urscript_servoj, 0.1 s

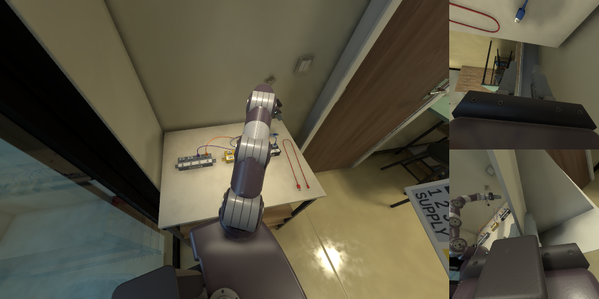R joints 41 17 29 85 -109 -93 77, 468 -264 334, 43 88 -22, 72 -48 -49, 7. L joints 56 60 1 59 -133 -48 86, 507 635 145, 63 -3 -77, 13 99 7, 29. Torso joints 717. Base. Head 70 52. Camera -31 72 746, 21 58 -79, 94 -34 0
servoj([0.7210, 0.3036, 0.5042, 1.4857, -1.9100, -1.6163, 1.3399]) # right
rq_move(236) # right
servoj([0.9787, 1.0541, 0.0097, 1.0343, -2.3179, -0.8322, 1.5024]) # left
rq_move(177) # left
set_torso([0.717])
set_base([0.000, 0.000, 0.0000])
set_head([1.2207, 0.9074])

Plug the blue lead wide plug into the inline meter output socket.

servoj([0.7228, 0.3063, 0.5076, 1.4866, -1.9004, -1.6246, 1.3296]) # right
rq_move(255) # right
servoj([0.9724, 1.1483, -0.0037, 0.9548, -2.3732, -0.8918, 1.5038]) # left
set_base([0.000, 0.000, -0.0003])
set_head([1.2193, 0.9075])
